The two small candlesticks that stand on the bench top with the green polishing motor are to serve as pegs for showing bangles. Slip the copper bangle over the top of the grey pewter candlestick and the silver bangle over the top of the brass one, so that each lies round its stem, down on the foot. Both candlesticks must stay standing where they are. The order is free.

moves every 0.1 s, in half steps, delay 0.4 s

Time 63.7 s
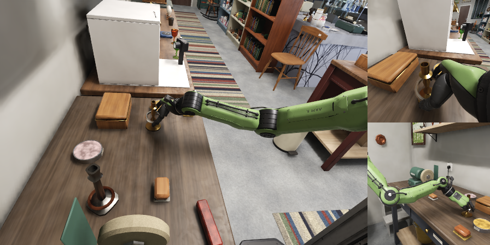C539 R482633416442581493486499599041t515509625i515585626m506545563r490543556e587607388

hold
R500502500
hold
Rt501506500i500495500
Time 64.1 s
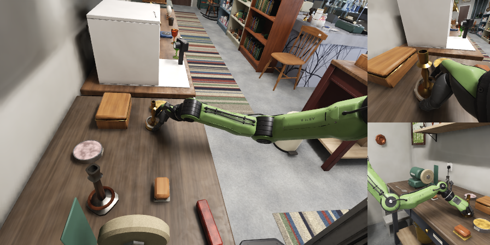C539 R482637416442581493487499599041t515509625i515585626m506545563r490543556e587611388

Rt500502500i500498500
Rt500499500i500501500
Rt500498500i500502500
Rt500497500i500503500
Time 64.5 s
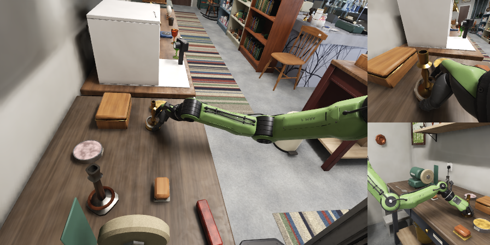C539 R482637416442581493487499599041t515509625i515585626m506545563r490543556e587611388

Rt500496500i500504500
Rt500492500i500508500m500499505r500498504
Ri500507500m500499506r500497506
Rm500500506r500498507
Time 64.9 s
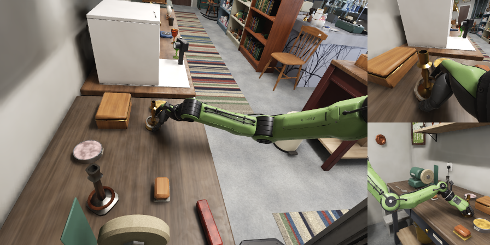C539 R482637416442581493487499599045t515506625i515587626m506545563r490543556e587611388

Rt500498500m500500506r500500505
Rm500499505r500500504
hold
hold
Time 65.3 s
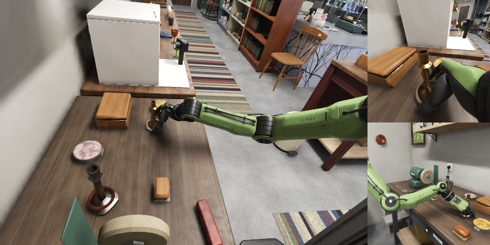C539 R482637416442581493487499599057t515498625i515596626m506544569r490540562e587611388

R499496498
R499488498e500490500
R500478500e500476500
R500466500e503464501
R502456499e501458502
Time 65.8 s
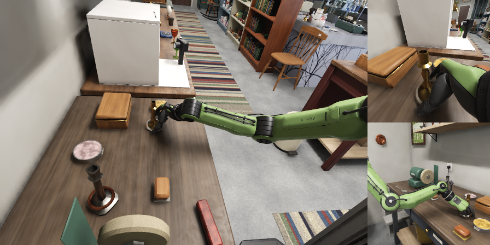C539 R482637416442581493487499599057t515497625i515596626m506543574r490540566e587611388

R502446499e499456503
R500448500e499456503
R500454500e500458500
R500460500e500458500
